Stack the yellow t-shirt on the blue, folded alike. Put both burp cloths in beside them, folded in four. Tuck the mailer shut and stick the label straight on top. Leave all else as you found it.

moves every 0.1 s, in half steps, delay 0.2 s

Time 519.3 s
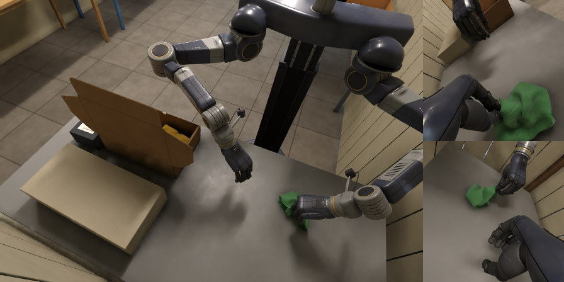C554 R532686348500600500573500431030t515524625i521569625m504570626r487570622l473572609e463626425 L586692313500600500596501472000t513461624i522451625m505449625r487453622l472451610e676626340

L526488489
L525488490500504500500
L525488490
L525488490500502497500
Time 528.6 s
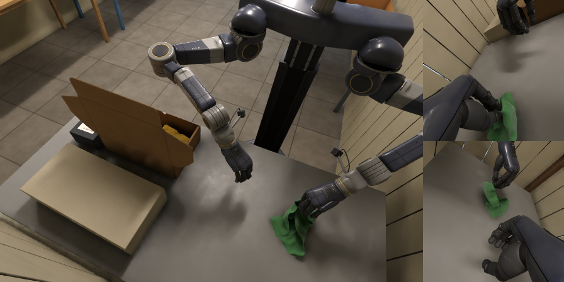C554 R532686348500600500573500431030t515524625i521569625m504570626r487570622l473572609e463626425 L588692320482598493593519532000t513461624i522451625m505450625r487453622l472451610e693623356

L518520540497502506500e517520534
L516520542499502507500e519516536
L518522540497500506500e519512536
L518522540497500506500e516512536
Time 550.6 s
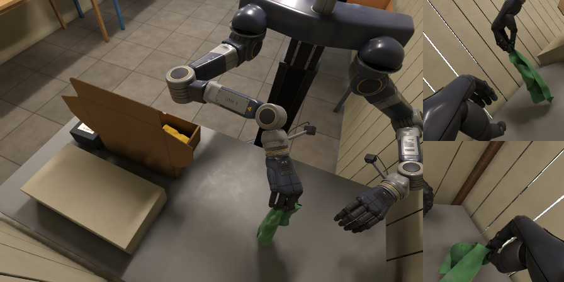C554 R556650303506594466518465408000t514540624i522550626m507552627r487547622l473549610e483623389 L604670301444577468566564539040t515481624i521426625m504426625r488425622l473423609e693661389

hold
hold
hold
hold
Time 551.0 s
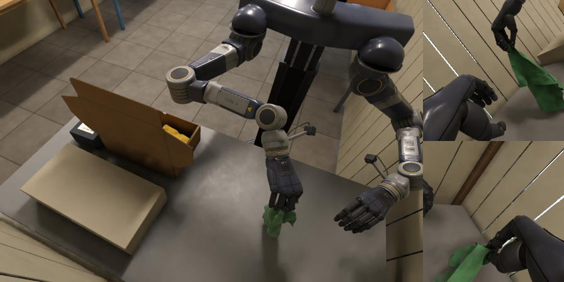C554 R556650303506594466518465408000t514540624i522550626m507552627r487547622l473549610e483623389 L604670301444577468566564539040t515481624i521426625m504426625r488425622l473423609e693661389

hold
hold
hold
hold
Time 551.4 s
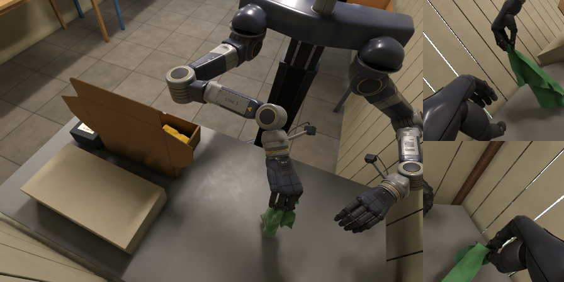C554 R556650303506594466518465408000t514540624i522550626m507552627r487547622l473549610e483623389 L604670301444577468566564539040t515481624i521426625m504426625r488425622l473423609e693661389

hold
hold
hold
hold
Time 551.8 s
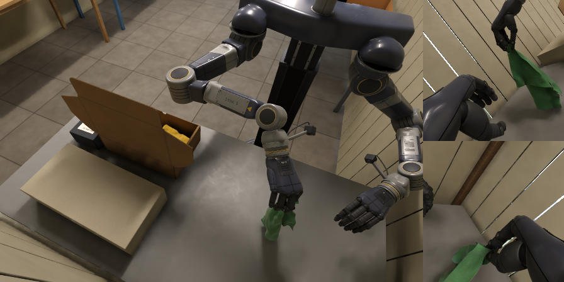C554 R556650303506594466518465408000t514540624i522550626m507552627r487547622l473549610e483623389 L604670301444577468566564539040t515481624i521426625m504426625r488425622l473423609e693661389

hold
hold
hold
hold
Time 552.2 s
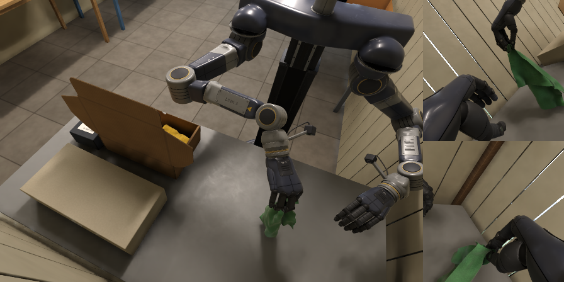C554 R556650303506594466518465408000t514540624i522550626m507552627r487547622l473549610e483623389 L604670301444577468566564539040t515481624i521426625m504426625r488425622l473423609e693661389

hold
hold
hold
hold
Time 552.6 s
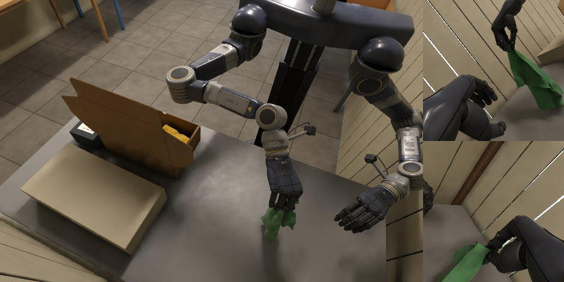C554 R556650303506594466518465408000t514540624i522550626m507552627r487547622l473549610e483623389 L604670301444577468566564539040t515481624i521426625m504426625r488425622l473423609e693661389

hold
hold
hold
hold
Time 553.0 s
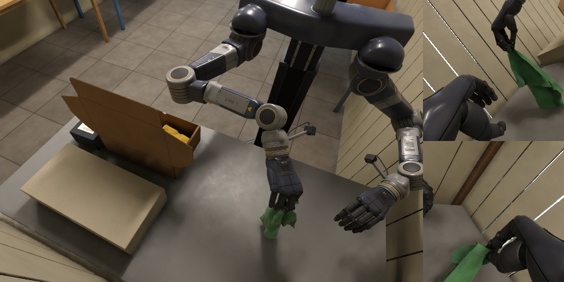C554 R556650303506594466518465408000t514540624i522550626m507552627r487547622l473549610e483623389 L604670301444577468566564539040t515481624i521426625m504426625r488425622l473423609e693661389

hold
hold
hold
hold
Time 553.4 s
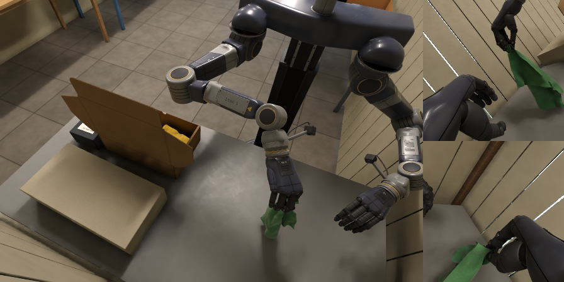C554 R556650303506594466518465408000t514540624i522550626m507552627r487547622l473549610e483623389 L604670301444577468566564539040t515481624i521426625m504426625r488425622l473423609e693661389

hold
hold
L499498501501502501500t500501500i500499500m500499500r500499500l500499500
L494498495513506501500t500506500i500494500m500494500r500494500l500494500
L488498486526510501500e508466443
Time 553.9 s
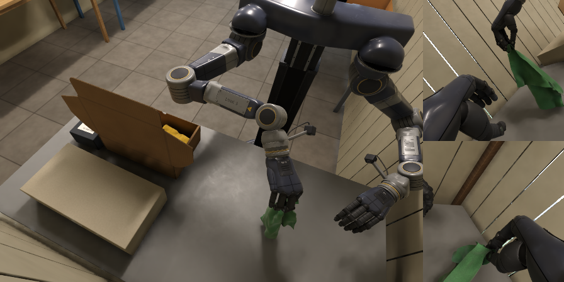C554 R556650303506594466518465408000t514540624i522550626m507552627r487547622l473549610e483623389 L604670301443577470566564539041t515482624i521425625m504425625r488425622l473423609e693661389

L485498481531510504500e505462435
L485496481531510504500
L485496484531512501500
L485496484531512501500
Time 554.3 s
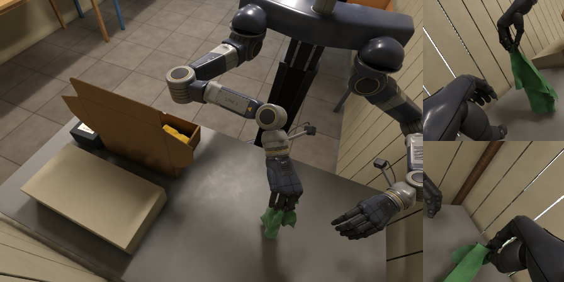C554 R556650303506594466518466408000t514540624i522550626m507552627r487547622l473549610e483623389 L601670297440580494569555548052t515487624i521420625m504420625r488419622l473417609e694654376

L483498482531510504500
L483500482531510504500
L485500484533512502500
L485498484531512501500e471476445
